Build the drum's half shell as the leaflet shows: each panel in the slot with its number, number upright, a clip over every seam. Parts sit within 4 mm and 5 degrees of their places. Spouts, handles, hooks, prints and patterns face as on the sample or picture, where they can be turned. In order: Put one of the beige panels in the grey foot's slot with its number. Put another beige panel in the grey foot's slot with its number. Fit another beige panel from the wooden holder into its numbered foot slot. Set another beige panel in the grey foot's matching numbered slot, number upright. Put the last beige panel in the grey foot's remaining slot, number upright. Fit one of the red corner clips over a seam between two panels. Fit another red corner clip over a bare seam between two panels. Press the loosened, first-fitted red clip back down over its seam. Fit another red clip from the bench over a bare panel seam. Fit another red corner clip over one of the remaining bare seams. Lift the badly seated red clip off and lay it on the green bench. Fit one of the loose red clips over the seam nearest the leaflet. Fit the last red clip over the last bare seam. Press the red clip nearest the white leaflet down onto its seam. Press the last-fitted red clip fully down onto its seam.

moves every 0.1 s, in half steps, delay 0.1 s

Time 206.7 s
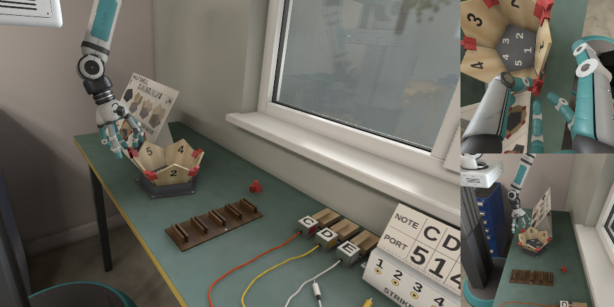C524 R421592463537593497410537522036t500474646i590471645m515521647r485522646l451484647e413437494

hold
R501502496
R499500497l500500499
hold
Rt500508501m496494501r504494501
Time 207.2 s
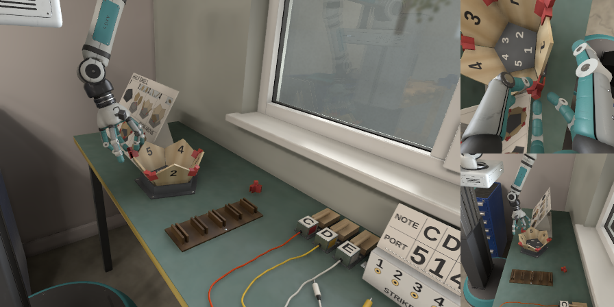C524 R422594463537593499410536522036t500474646i590471645m515521647r485522646l452484647e416440494

Rt500513500m494492498r506491498
Rt500519494m491487493r509487493
Rt500522489m491487492r509488492
Rt500522487m491488491r509488491
Rt500520488m492488491r508488491l500500501
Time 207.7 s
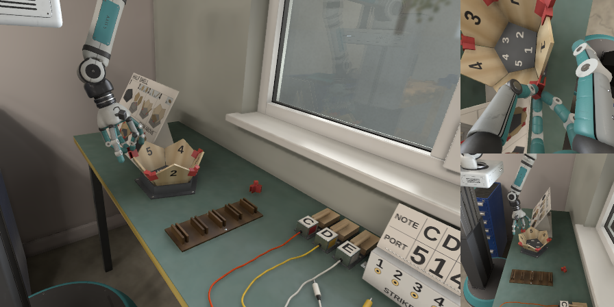C524 R422594463537593499410536522010t500490644i590471645m508511643r492513643l452484646e416440494

Rt500520487r507487491
Rt500521486l499499502
R499498497500500500500
Rl498498502
R500500496500500500500l497497501
hold
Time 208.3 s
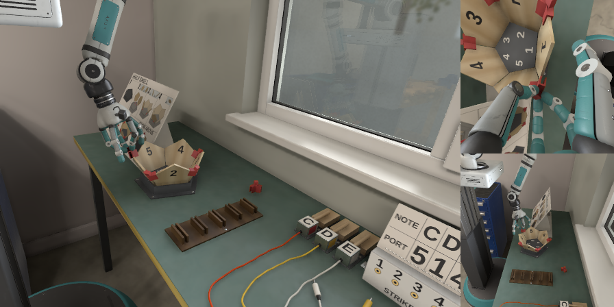C524 R422593463538593500410537522009t500492644i590471645m507512643r492514644l452485647e416440494

hold
R501498498492504505500
R500496500486508510500
R499494502481510510500l497500499
R497492501481510512500l494500499
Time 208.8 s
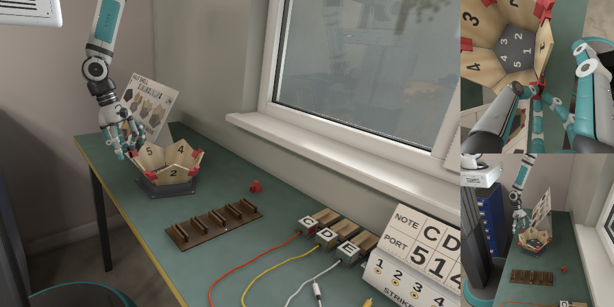C524 R422593463535594493409535523009t500492644i590471645m507512643r492514644l455484647e415438494

R496492500482512514500l489500499
R497492501487512512500l485498501
R498494499493508508500l485498501
Rm494486490r509487491l487498501
hold
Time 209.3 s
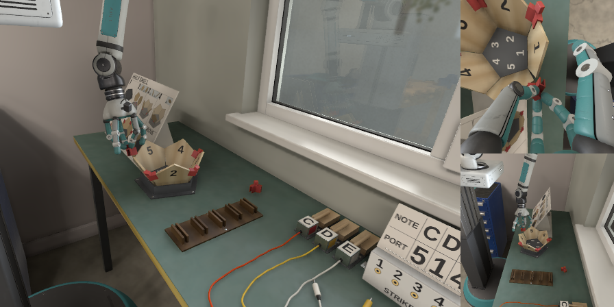C524 R422591464525595479408530526009t500492644i590471645m506513644r491513644l452485645e414432492

hold
hold
R501500498503496497500
R501498498508494495500
R500498496511494494500l506500502
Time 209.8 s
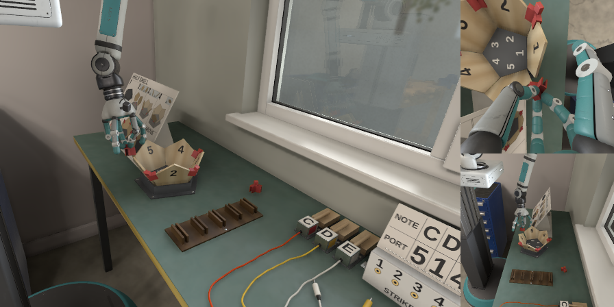C524 R421591463527594481408531525009t500493644i590471645m506513643r491513644l446484645e414432492

R499498497509494493500l508498503
R497498497506496496500l510499502
Rl504501500
Rl500502499
hold
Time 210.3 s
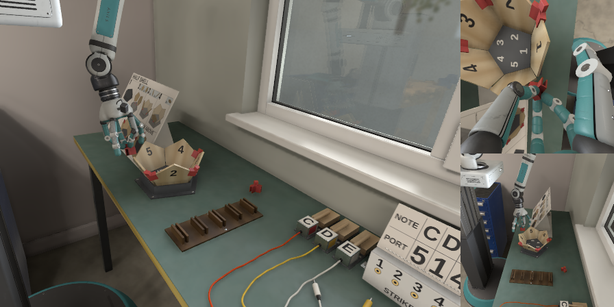C524 R421591464531594487409533524009t500493644i590471645m506513643r491513644l453484647e413433493

hold
R500498496501492496500
R497500492501482492500
R495500490502476488500
R495500490503474486500
R495500492503472486500
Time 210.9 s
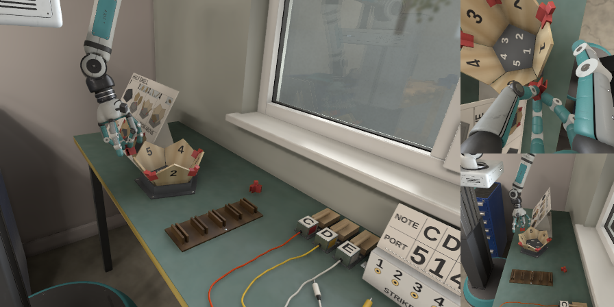C524 R421591463537593492408538514009t500493644i590471645m506513643r491513644l452484647e411436495

R495502490503472486500
R498502489503472486500
R498502489505474487500
R497504490504478489500
R499504491504482491500
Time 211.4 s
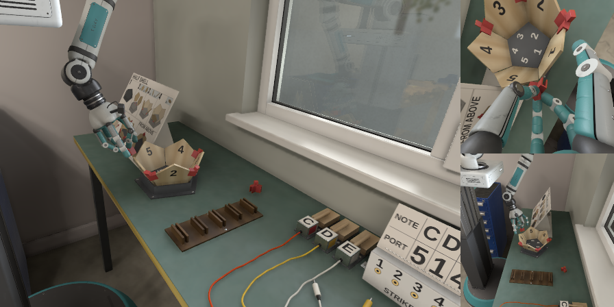C524 R420592461549587506413549492009t500493644i590471645m506513643r491513644l452484647e407446499

R500500494
R500498496
hold
hold
Rt500503498i521493486m502498500r500499500l448483492
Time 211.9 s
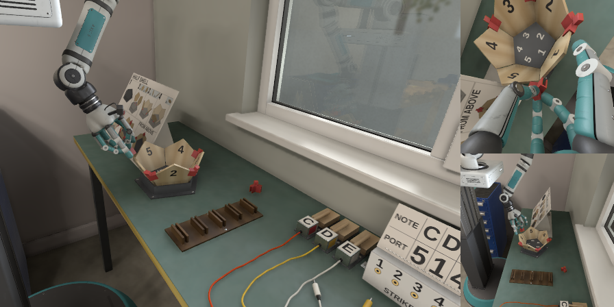C524 R420592460551585511416553485009t500493644i590471645m506513643r491513644l452484647e407451500

Rt500510494i516495490m498493497r504493497l442481488
Rt500515489i506498497m495488493r508489493l460487490
Rt500516489i494502504m494488493r508488492l492497497
Rl506502503
Ri494502504l507502504
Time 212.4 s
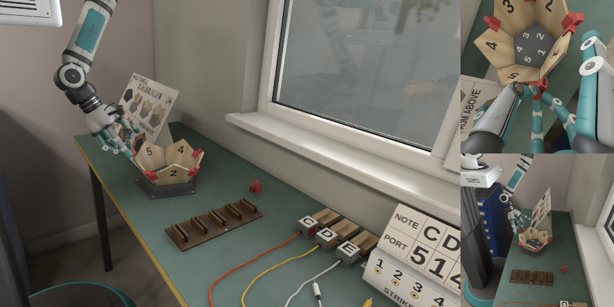C524 R420592460551585511416553486009t500492644i600467639m507513643r491513644l402468640e407451500

R501500498500498500500i493502504l506502503
R503504497498496499500i493502504l504502502
R506508496498494499500
R505510498498494499500
R505508498i498501501m495488493l502500501
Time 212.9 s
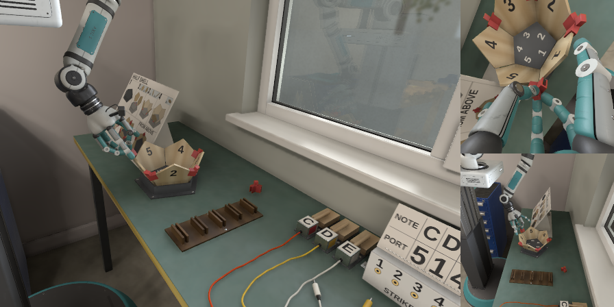C524 R421594460551585512417553482009t500492644i591470644m506513643r490513644l409471644e409452499

R505506498
R504506500t500517488i498501501r509489492
Rt500519486m494486491r511487491
Rt500522483m492484489r512486489
Rt500523482m492483488r513485488
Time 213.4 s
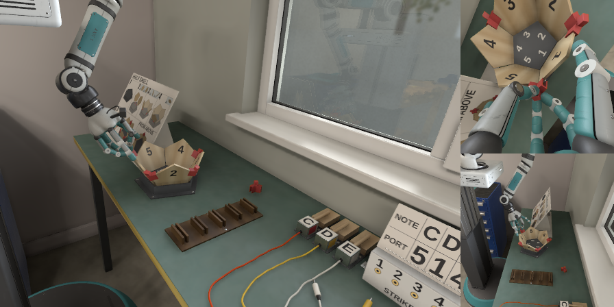C524 R422594460551585512417553481008t500493644i589471645m506513643r490512643l411471645e410453499

Rm492483489
Rt500522483
R501500498
R501498498
R499496497
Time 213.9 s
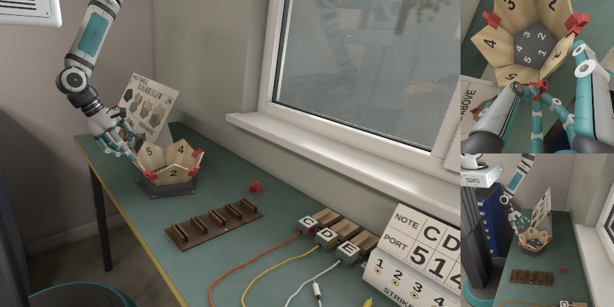C524 R422594460551585512417553481008t500493644i589471645m506513643r490512643l411471645e410453499

R499494497
Rt500517487i499500500m495487492r511489491l501501501
Rt500515490m496489494r509491493
hold
hold
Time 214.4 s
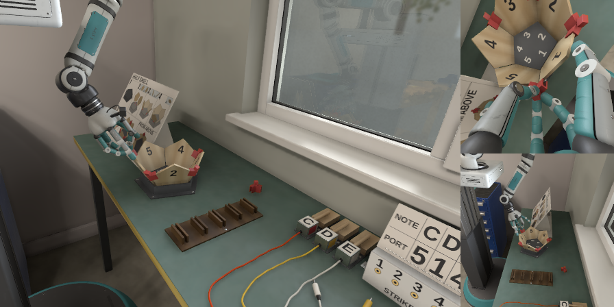C524 R421594460551585512417553481009t500492644i588471646m506513643r490512644l412472646e410452499

R501500496498498499500i501500500m496488493l499499500
R503502497498496499500
R503504497498496499500
R503504497498496499500
Rt500518487m495487492r511489492l499500499
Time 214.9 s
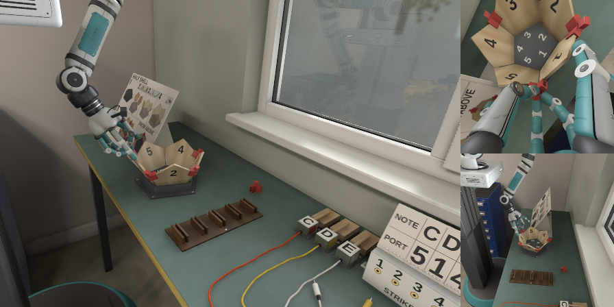C524 R422594460551585512418553478008t500493644i589471645m506512643r490512644l411471646e411453499

Rt500520485m493485490r512487490
Rt500522482m491484488r513485488
Rl501500500
Rt500517487m493488491r510488491l501500500
Rt500506497m498496498r504496498
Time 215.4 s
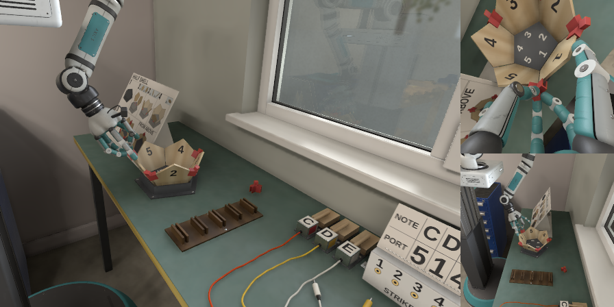C524 R422594460551585512418553477008t500493644i589471645m507512643r491513644l411471645e411453498

Rt500499500m501500500r500500501l499500500
Rt500499500r500501500
Rt500499500m501501500
R503502499t500499500r499500499
Rt500497500m502503501r498502500
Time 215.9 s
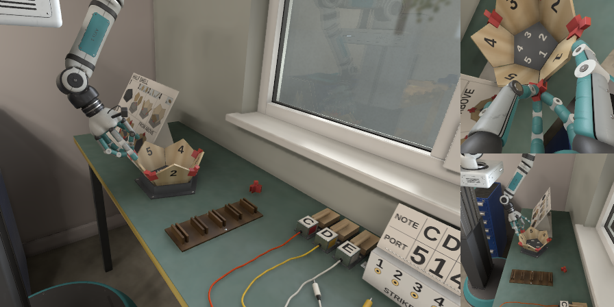C524 R422595460551585512418553477011t500491644i589471645m508513643r490514644l410471645e411453498

Rt500496500m503504501r497503500
Rm503504501
Ri502499499r499501500l499500499
Rt500494501i512496493m502502501r499501501l488496493
Rt500493502i513496492m502501502r499501502l485495491
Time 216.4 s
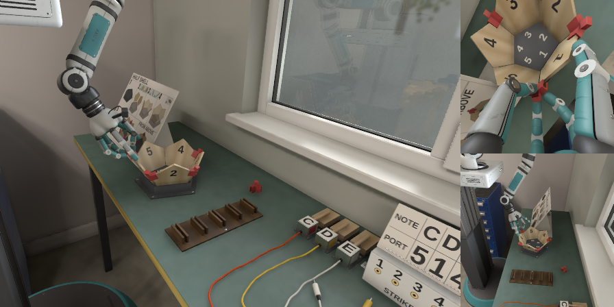C524 R422595460551585512418553478020t500487644i590471645m511517644r487517644l409471644e411453498

Rt500493502i513496492l485495490
Ri512496491r500500501l488496491
Ri510497492l492497493
Rt500499500i507498494l495498495
R497496497500508500500
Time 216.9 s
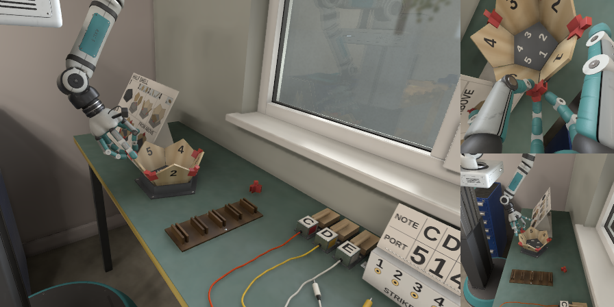C524 R422595460551585512418553478028t500479647i610465632m513518646r487518646l389464631e411453498

R496496499502516501500i502499498
R493496502502520501500l498499498
R494498500502524501500
R496500500502522501500
R498500499502516501500
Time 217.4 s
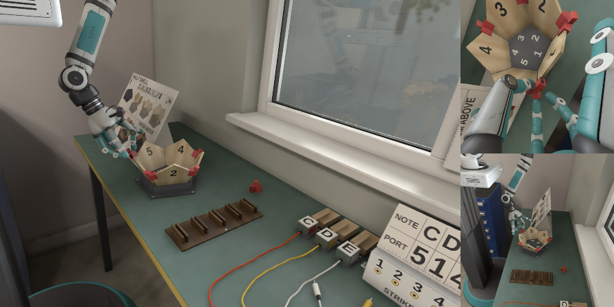C524 R421594460552585504415552493028t500478646i612463629m513518646r487518646l392464634e405451501

R500500500l496499496
R501500498500502500500
Rl497500498
hold
Rt500501500l496499496
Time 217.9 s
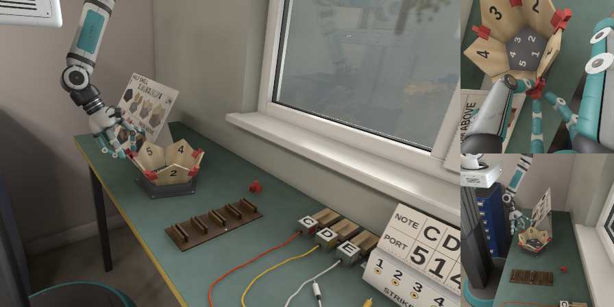C524 R421595461552585502415552497028t500478646i612463629m513518646r487518646l391465633e403450501

Rt500505500m498497500r502497500
hold
Rt500505500m498497500r503497500
Rt500505500m498496500r503497500
Rt500505500r503497500
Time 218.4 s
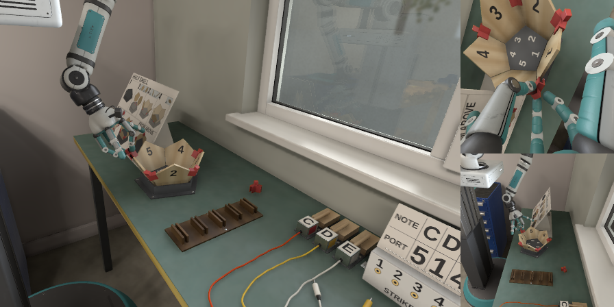C524 R421595461552585502415552497019t500484647i612463629m511515646r489515646l388464629e403450501

Rt500505500m498496500r502497500
Rt500500499m497496500r502496500
Rt500499500r503496500
Rt500501500m499500500r500499500
Rt500513494i498501502m495494495r505494495l502500502
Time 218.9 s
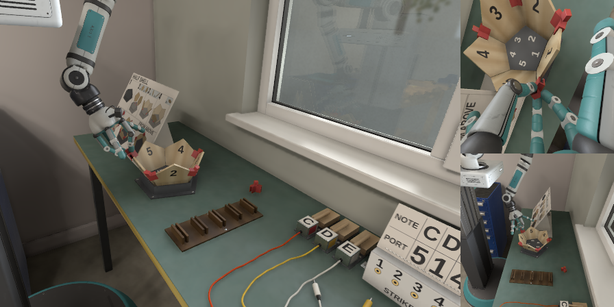C524 R421595460552585502415552497011t500486647i612463629m508511647r492511647l388464629e403450501

Rt500522487i494502505m490487490r509488490l505501504
Rt500525482m488483486r512483486l506502505
R499498497i494502505m488482486r512482486l506502505
Rt500523483i494502505m488482485r513481485l506502505
Ri494502505m488481485l506502505
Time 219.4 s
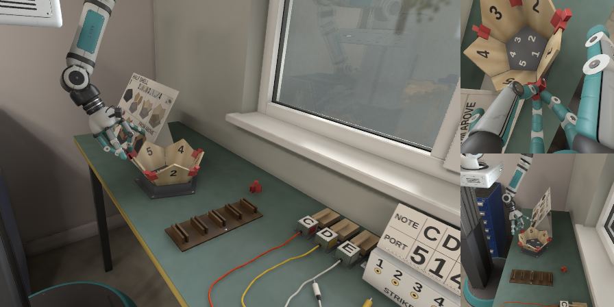C524 R421595461552585502415552497007t500491645i606466635m507510645r492511646l394466635e403450501

Rt500523482i494502504r514481484l506502504
Rt500524482i494502504m488481485l506502504
R505496493502500501500i493502504r515480483l506502504
R508496490t500525481i493502504m487482485r516480482l507502504
R508498490501500503500i494502503
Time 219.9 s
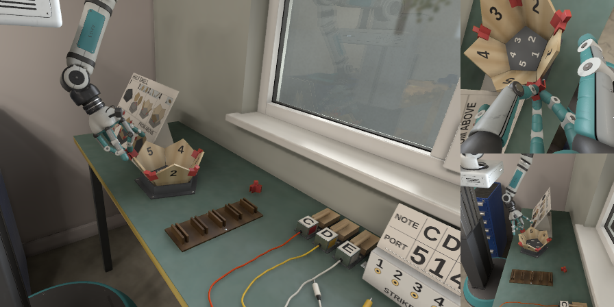C524 R421594460552585502415552497006t500491645i596469642m507509645r492511646l403468641e404450501

R503500493501498503500t500522483i495502502l504501502
R502502494502498501500i496501502m486482484r513478482l504501502
R501504496
hold
hold
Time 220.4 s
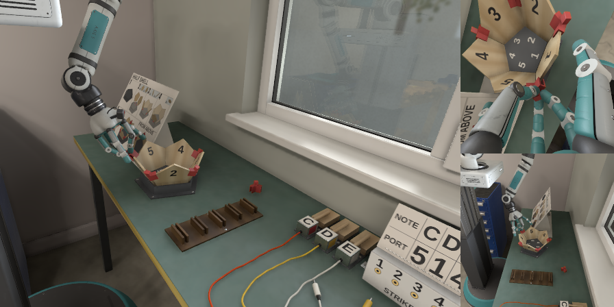C524 R422595459551586503414551497004t500493644i590471645m508508645r495512645l409470645e408450499

Rm484483484r511476482l501501500
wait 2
R500498500492496505500
R499494504483492511500t500522484m484484485r511474481
R498494506481494512500
R497496503481496510500
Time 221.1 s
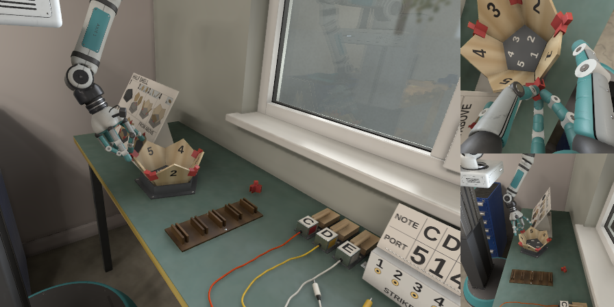C524 R422595460548588499412547491005t500493644i589471645m508508645r494513646l411471645e409447499

R497498503487498506500m483485484r512474480
hold
hold
R502500494508502497500
R505502491515502495500m482486484r512474479
